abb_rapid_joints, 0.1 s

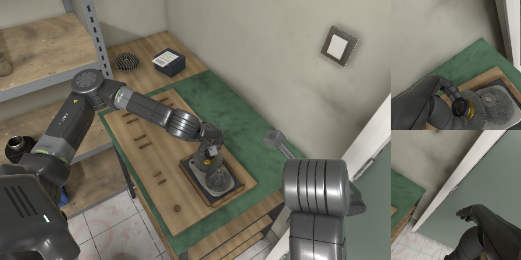R joints 118 23 -65 78 -110 103 -131, 580 -110 346, 0 0 -100, 100 0 0, 96, tips 15 -12 123, 21 106 124, 4 106 125, -13 107 122, -28 104 102. L joints 114 52 -98 110 64 -81 76, 549 238 126, -1 1 -100, -96 -26 0, 36, tips 14 -16 125, 24 -66 125, 6 -66 125, -10 -43 56, -22 -42 51. Torso joints 190. Base. Camera 259 -204 842, 30 58 -76, 89 -45 2
T_ROB_R: MoveAbsJ [117.6,23.5,-65.3,78.4,-110.2,102.8,-131.0], vmax, fine, tool0;
T_ROB_R: g_MoveTo 96.0;
T_ROB_R: Set_thumb [14.9,-12.0,123.1];
T_ROB_R: Set_index [21.1,105.6,124.2];
T_ROB_R: Set_middle [3.9,106.3,125.3];
T_ROB_R: Set_ring [-12.5,106.7,121.6];
T_ROB_R: Set_little [-28.2,104.3,102.2];
T_ROB_L: MoveAbsJ [114.0,51.8,-98.1,110.2,64.5,-80.7,75.8], vmax, fine, tool0;
T_ROB_L: g_MoveTo 35.6;
T_ROB_L: Set_thumb [14.4,-15.7,124.6];
T_ROB_L: Set_index [23.6,-66.1,125.4];
T_ROB_L: Set_middle [5.5,-66.3,125.4];
T_ROB_L: Set_ring [-10.2,-42.9,56.1];
T_ROB_L: Set_little [-21.9,-41.6,50.8];
Set_torso [190.0];
Set_base [0.0,0.0,0.0];

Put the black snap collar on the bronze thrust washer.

T_ROB_L: MoveAbsJ [113.4,52.0,-98.3,110.5,63.8,-80.3,76.1], vmax, fine, tool0;
T_ROB_L: g_MoveTo 20.6;
T_ROB_L: Set_thumb [16.2,-39.7,120.3];
T_ROB_L: Set_index [21.8,-54.1,121.8];
T_ROB_L: Set_middle [5.8,-55.5,121.3];
T_ROB_L: Set_ring [-10.5,-42.4,55.7];
T_ROB_L: Set_little [-21.5,-41.6,50.7];
